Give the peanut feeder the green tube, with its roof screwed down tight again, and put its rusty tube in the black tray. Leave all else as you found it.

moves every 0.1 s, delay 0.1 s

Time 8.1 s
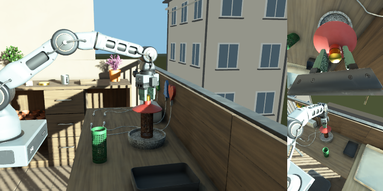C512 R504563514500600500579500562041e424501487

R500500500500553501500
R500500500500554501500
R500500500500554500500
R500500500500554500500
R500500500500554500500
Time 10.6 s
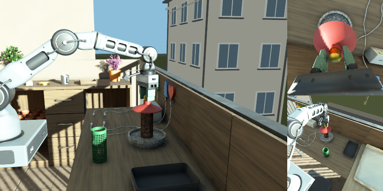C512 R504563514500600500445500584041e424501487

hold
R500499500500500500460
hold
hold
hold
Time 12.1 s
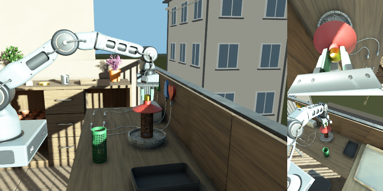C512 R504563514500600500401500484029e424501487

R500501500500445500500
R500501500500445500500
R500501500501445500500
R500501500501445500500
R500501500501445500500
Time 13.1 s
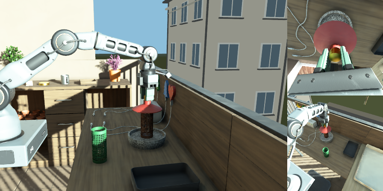C512 R504563514500600500561500420029e424501487

R500501500501445500500
R500501500501445500500
R500501500501446500500
R500501500500445500500
R500501500500445500500
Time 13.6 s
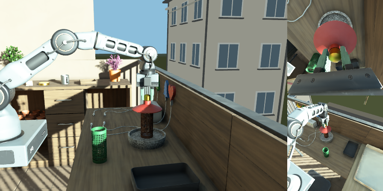C512 R504563514500600500599500511029e424501487

R500501500500445500500
R500501500500445500500
R500501500500446500500
R500501500500445500500
R500501500500445500500
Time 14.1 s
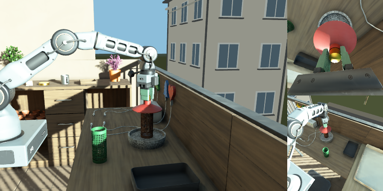C512 R504563514500600500543500590029e424501487

R500501500500457500500
R500501500500479500500
hold
hold
R500501500500500500512
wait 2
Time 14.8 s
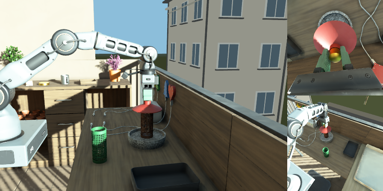C512 R504563514500600500494500600029e424501487

hold
hold
hold
R499500500500504500500
R500500500500523500500
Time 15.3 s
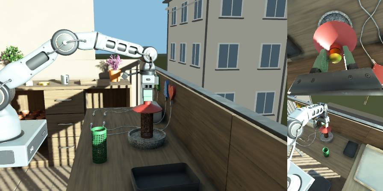C512 R504563514500600500495500600041e424501487

R500500500500544500500
R500500500500553500500
R500499500500555500500
R500499500500555500500
R500500500500555501500
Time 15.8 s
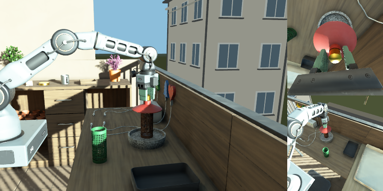C512 R504563514500600500571500570041e424501487

R500500500500555501500
R500500500500554500500
R500500500500555500500
R500500500500555500500
R500500500500554500500
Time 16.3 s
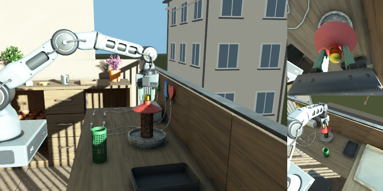C512 R504563514500600501597500475041e424501487

R500500500500554500500
R500500500500555501500
R500500500500555501500
R500500499500554500500
R500500499500555500500
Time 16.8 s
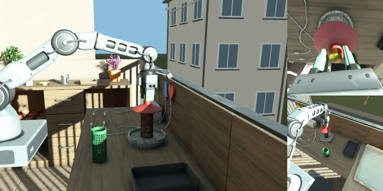C512 R504563514500600500529500404041e424501487

R500500500500555500500
R500500500500555501500
R500500500500554501500
R500500500500554500500
R500500500500555500500
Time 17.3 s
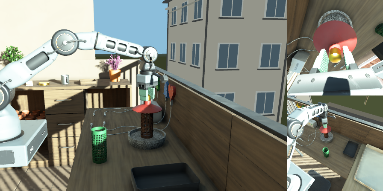C512 R504563514500600501433500426041e425501486

R500500500500555500500
R500500500500554500500
R500500500500555500500
R500499500500555501500
R500500500500554501500
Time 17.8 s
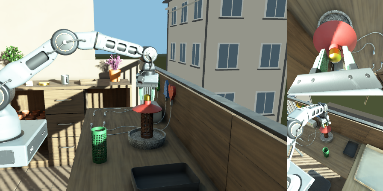C512 R504563514500600501402500519041e424500486

R500500500499554500500
R500500500499551500500
R500500500500532500500
R500500500500512500500
hold
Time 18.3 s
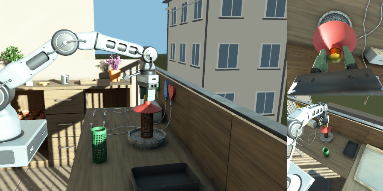C512 R504563514500600500445500584041e424501487

R500500500
R500500500500500500460
hold
hold
hold
hold
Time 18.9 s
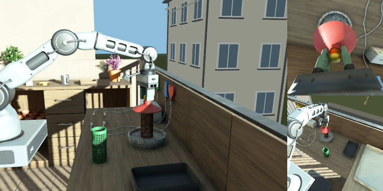C512 R504563514500600500446500584030e424501487

hold
R500500500500496500500
R500500500500477500500
R500500500501456500500
R500500500501447500500
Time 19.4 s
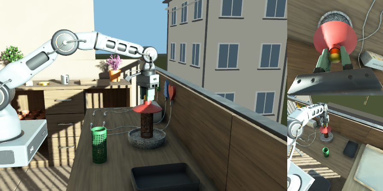C512 R504563514500600500427500569029e424501487

R500500500501446500500
R500500500501446500500
R500500500500445500500
R500500500500445500500
R500500500501445500500
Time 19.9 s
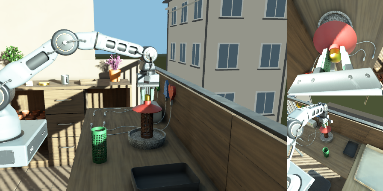C512 R504563514500600500404500474029e424501487

R500500500501445500500
R500500500500445500500
R500500500500445500500
R500500500501445500500
R500500500501445500500
